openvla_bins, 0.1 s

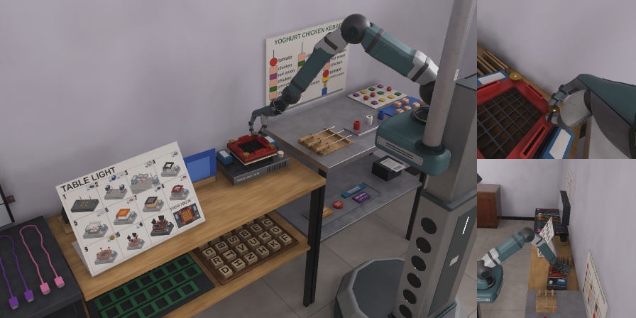R 74 -110 1857, -22 90 37, -68 -41 61, 15, tips 14 30 124, 24 57 125, 12 63 125. Base. Camera 1033, -3 -84 -54

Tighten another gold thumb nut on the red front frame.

128 128 128 129 128 127 0 128 128 128 128 128 128 128 128 128 128 128 128
